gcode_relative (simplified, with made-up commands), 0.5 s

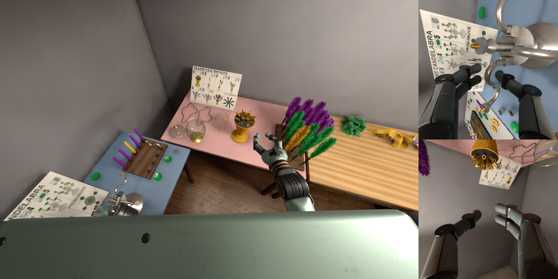R 450 -243 1177, 97 8 -25, -12 98 -17, 23, tips 0 -20 145, 12 20 147, -12 20 147. L 196 468 972, 15 73 -67, -4 -67 -74, 23, tips 0 21 145, 12 -20 146, -12 -20 146. Base. Camera 119 -1 1683, 54 -1 -84, -2 -100 0

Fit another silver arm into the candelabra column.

T1 G91 G1 X0.0 Y0.0 Z0.0 A0.0 B0.0 C0.0 S23.9
T2 G91 G1 X0.0 Y0.0 Z0.0 A0.0 B0.0 C0.0 S6.0
T2 M100 (thumb) 0.0 -7.7 0.0
T2 M100 (index) 0.0 6.3 0.0
T2 M100 (middle) 0.0 7.4 0.0
